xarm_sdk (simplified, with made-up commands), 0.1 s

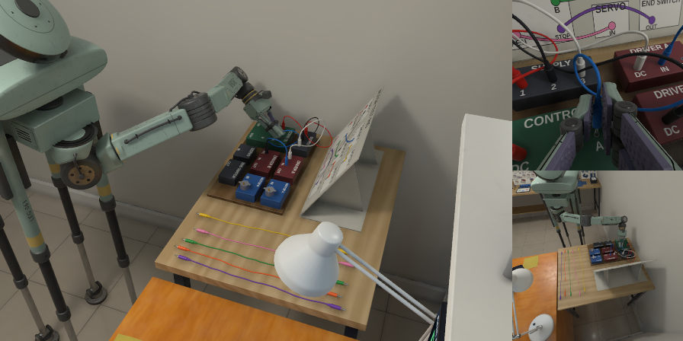R 512 617 84, 79 -6 -61, -6 -100 2, 9. Base. Camera 1243 -663 1059, -43 66 -61, 84 54 0
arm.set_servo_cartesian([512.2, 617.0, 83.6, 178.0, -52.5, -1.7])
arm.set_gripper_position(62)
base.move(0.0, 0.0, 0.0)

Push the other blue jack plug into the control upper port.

arm.set_servo_cartesian([508.9, 618.5, 82.4, 178.2, -51.9, -1.7])
arm.set_gripper_position(30)
base.move(-0.2, 0.0, 0.0)
